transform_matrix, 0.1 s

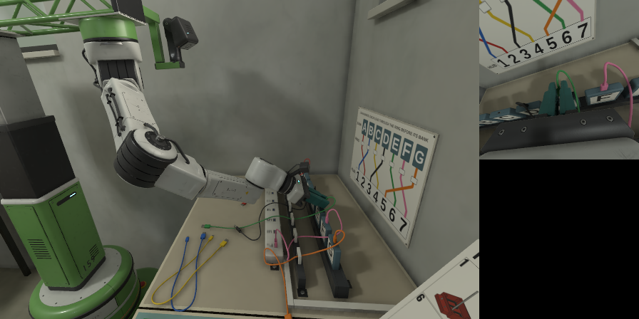R 937 -58 124, 86 7 -51, -3 -98 -18, 10. Base. Camera 751 -680 514, -10 93 -36, 99 9 -6
matrix: 0.518 -0.027 0.855 0.937 -0.167 -0.983 0.070 -0.058 0.839 -0.179 -0.514 0.124; gripper: 0.010
base: 0.000 0.000 0.000

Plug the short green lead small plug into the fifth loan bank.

matrix: 0.503 -0.033 0.863 0.938 -0.162 -0.985 0.056 -0.059 0.849 -0.168 -0.501 0.120; gripper: 0.000
